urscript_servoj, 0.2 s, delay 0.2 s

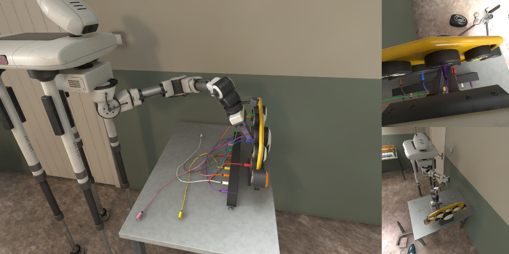R joints -40 95 75 91 -72 -86 -50, 885 -54 1022, 49 0 -87, 0 -100 0, 11. Torso joints 604. Base. Camera 843 -855 1517, -20 84 -50, 98 22 -3
servoj([-0.6898, 1.6506, 1.3122, 1.5905, -1.2570, -1.5041, -0.8795])
rq_move(229)
set_torso([0.604])
set_base([0.000, 0.000, 0.0000])

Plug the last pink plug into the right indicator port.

servoj([-0.6986, 1.6524, 1.3127, 1.6093, -1.2476, -1.4939, -0.8953])
rq_move(205)
set_base([0.000, 0.000, -0.0001])
